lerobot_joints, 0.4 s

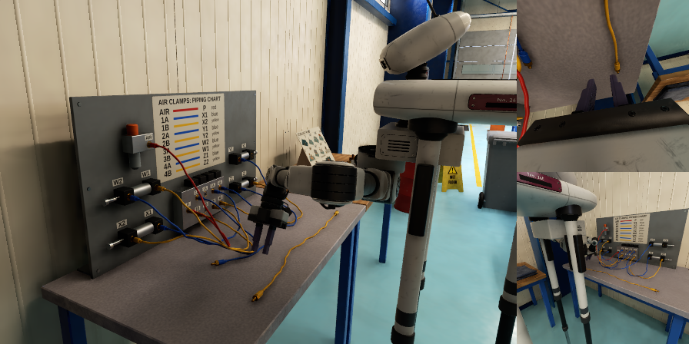R joints -90 104 93 142 -77 -100 -140, 522 210 965, 0 50 -87, -100 2 1, 26. Torso joints 670. Base. Camera 63 1070 1443, 46 -85 -24, -88 -48 1
{"j1.pos": -90.2, "j2.pos": 104.1, "j3.pos": 93.4, "j4.pos": 142.5, "j5.pos": -77.3, "j6.pos": -100.4, "j7.pos": -140.2, "grip.pos": 24, "t1.pos": 670.3, "forward.pos": 0.0, "left.pos": 0.0, "turn_left.pos": 0.0}

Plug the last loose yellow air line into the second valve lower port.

{"j1.pos": -99.7, "j2.pos": 102.1, "j3.pos": 100.8, "j4.pos": 139.3, "j5.pos": -70.4, "j6.pos": -96.8, "j7.pos": -139.2, "grip.pos": 24, "t1.pos": 670.0, "forward.pos": 0.0, "left.pos": 0.0, "turn_left.pos": 0.0}
